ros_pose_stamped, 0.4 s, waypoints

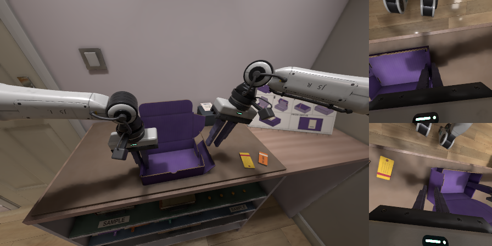R 489 -94 109, 1 32 -95, -21 93 31, 25. L 433 161 39, 10 3 -99, -22 98 1, 9. Base. Camera 156 3 436, 81 2 -59, 3 -100 0
right_pose: {position: {x: 0.4892, y: -0.0943, z: 0.1089}, orientation: {x: -0.103, y: 0.982, z: 0.159, w: 0.020}}
right_gripper: {position: 0.0250}
left_pose: {position: {x: 0.4328, y: 0.1610, z: 0.0391}, orientation: {x: -0.110, y: 0.992, z: 0.011, w: 0.053}}
left_gripper: {position: 0.0089}
base: {forward: 0.0000, left: 0.0000, turn_left: 0.000}

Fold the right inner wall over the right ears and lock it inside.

right_pose: {position: {x: 0.4830, y: -0.0660, z: 0.0925}, orientation: {x: -0.094, y: 0.968, z: 0.233, w: 0.025}}
right_gripper: {position: 0.0548}
left_pose: {position: {x: 0.4328, y: 0.1593, z: 0.0342}, orientation: {x: -0.110, y: 0.993, z: 0.011, w: 0.051}}
left_gripper: {position: 0.0002}
base: {forward: 0.0000, left: -0.0001, turn_left: 0.000}
